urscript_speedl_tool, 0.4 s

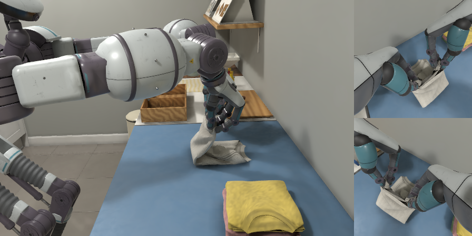R 96 346 807, -32 91 25, 94 27 22, 0, tips 21 48 154, 30 68 155, 6 67 154. L 100 345 913, -34 91 -24, -92 -26 30, 0, tips 21 -48 153, 30 -64 155, 6 -64 153. Base. Camera 479, -2 37 93, 100 5 0

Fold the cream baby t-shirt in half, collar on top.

speedl(in_tool([-0.030, 0.090, 0.025, 0.11, 0.03, 0.03]), a=5) # right
rq_move(255) # right
set_thumb([0.000, 0.000, 0.000]) # right
set_index([0.000, 0.000, 0.000]) # right
set_middle([0.000, 0.000, 0.000]) # right
speedl(in_tool([-0.032, -0.088, 0.025, -0.12, 0.03, -0.04]), a=5) # left
rq_move(255) # left
set_thumb([0.000, 0.000, 0.000]) # left
set_index([0.000, 0.000, 0.000]) # left
set_middle([0.000, 0.000, 0.000]) # left
set_base([0.000, 0.000, 0.000])
